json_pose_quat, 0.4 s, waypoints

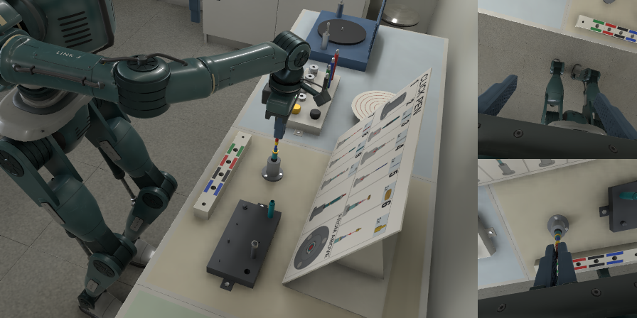R 539 45 143, 0 1 -100, 0 -100 -1, 5. L 305 178 337, 0 0 -100, 0 -100 0, 110. Base. Camera 696 -703 803, -22 67 -70, 94 35 4
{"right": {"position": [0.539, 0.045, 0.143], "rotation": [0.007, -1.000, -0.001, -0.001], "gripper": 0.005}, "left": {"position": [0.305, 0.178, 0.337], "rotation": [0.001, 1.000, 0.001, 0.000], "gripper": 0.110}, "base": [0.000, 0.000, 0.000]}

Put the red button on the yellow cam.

{"right": {"position": [0.540, 0.045, 0.139], "gripper": 0.025}}
